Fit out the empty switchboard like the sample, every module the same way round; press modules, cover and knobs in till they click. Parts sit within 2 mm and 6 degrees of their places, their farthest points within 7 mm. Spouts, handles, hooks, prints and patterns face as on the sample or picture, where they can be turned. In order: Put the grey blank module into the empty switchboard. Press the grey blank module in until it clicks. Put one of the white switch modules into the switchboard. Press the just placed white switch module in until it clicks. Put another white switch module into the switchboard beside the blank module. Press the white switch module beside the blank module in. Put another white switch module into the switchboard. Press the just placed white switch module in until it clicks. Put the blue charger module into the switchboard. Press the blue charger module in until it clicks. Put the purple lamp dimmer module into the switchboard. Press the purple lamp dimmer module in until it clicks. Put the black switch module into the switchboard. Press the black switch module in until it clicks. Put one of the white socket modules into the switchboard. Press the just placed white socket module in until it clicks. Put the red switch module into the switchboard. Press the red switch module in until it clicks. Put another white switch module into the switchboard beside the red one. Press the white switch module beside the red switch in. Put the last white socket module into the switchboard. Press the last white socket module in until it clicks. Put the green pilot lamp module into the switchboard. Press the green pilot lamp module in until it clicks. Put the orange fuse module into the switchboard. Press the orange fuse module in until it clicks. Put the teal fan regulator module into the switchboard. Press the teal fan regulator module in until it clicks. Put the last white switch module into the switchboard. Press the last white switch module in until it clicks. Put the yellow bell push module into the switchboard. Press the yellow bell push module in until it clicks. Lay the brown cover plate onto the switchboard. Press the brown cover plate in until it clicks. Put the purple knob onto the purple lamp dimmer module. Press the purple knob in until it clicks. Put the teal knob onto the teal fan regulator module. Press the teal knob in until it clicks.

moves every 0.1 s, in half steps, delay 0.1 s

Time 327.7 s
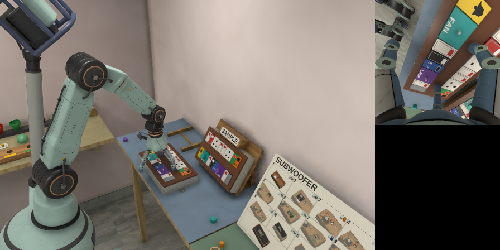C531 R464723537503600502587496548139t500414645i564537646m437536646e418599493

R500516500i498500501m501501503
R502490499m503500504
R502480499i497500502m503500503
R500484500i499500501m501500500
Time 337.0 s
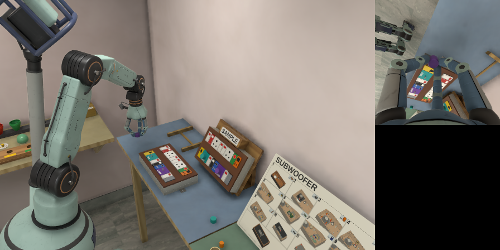C531 R442707570499600501588500548016t500474646i509505647m491505647e412599501

R574500393
R572500394
R572500394
R573504396
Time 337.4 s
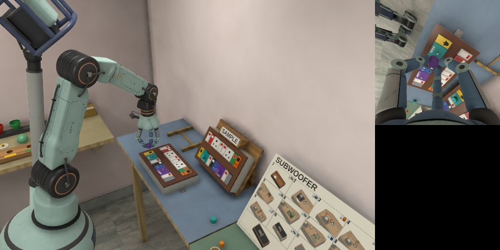C531 R458707546499600501588500548016t500474646i509505647m491505647e412595490

R567518402
R560532414
R539542446
R518544476
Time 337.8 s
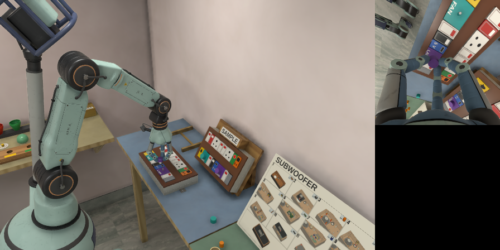C531 R469711529499600501588500548016t500474646i509505647m491505647e414595487

R506528493
hold
hold
hold
R500504500502500499500
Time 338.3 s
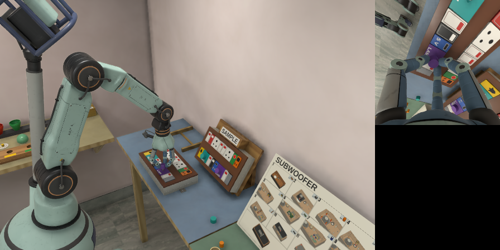C531 R471716528500600500588500548016t500474646i509505647m491505647e417597488

R499508498506500498500
R500510496508500499500
R501508497
R500506500
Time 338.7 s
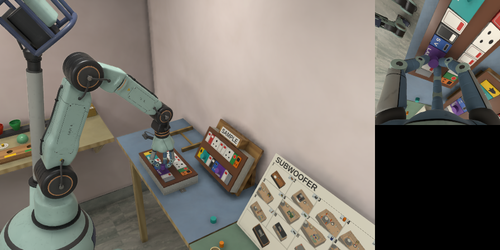C531 R471717527500600504588498548016t500474646i509505647m491505647e417597488

R500506500
R500506500
R500508500
R500508500
